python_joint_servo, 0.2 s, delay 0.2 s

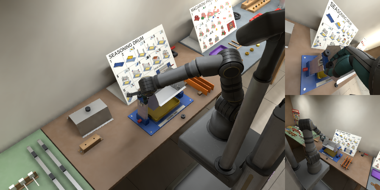R joints -81 9 -35 111 -35 67 107, 380 198 187, -1 0 -100, 70 -71 -1, 17, tips 13 19 104, 13 60 105, 6 36 60. Torso joints 519. Base. Camera -241 804 1116, 50 -48 -72, -69 -72 -1
arm.servo_j([-1.408, 0.152, -0.613, 1.945, -0.604, 1.169, 1.863])
arm.gripper.move(0.017)
arm.move_thumb(0.013, 0.019, 0.104)
arm.move_index(0.013, 0.060, 0.105)
arm.move_middle(0.006, 0.036, 0.060)
torso.move(0.519)
base.move(0.000, 0.000, 0.000)

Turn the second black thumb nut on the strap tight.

arm.servo_j([-1.471, -0.274, -0.794, 2.288, -0.778, 0.544, 0.880])
arm.gripper.move(0.018)
arm.move_middle(0.006, 0.036, 0.062)
